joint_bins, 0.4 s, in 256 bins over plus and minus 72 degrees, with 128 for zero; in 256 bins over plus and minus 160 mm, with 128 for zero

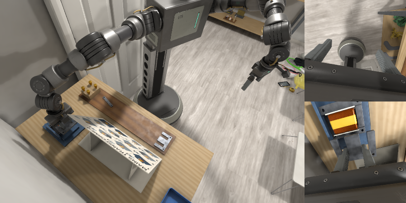R joints 117 55 113 66 52 32 121, 247 -818 107, -1 0 -100, -36 93 1, 32. L joints 118 -2 -120 63 -75 39 152, 612 69 279, 0 0 -100, 0 -100 0, 110. Torso joints 744. Base. Camera 785 -710 901, -45 36 -82, 54 84 7

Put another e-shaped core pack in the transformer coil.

128 130 131 123 127 131 130 0 128 128 128 128 128 128 128 255 128 128 128 128
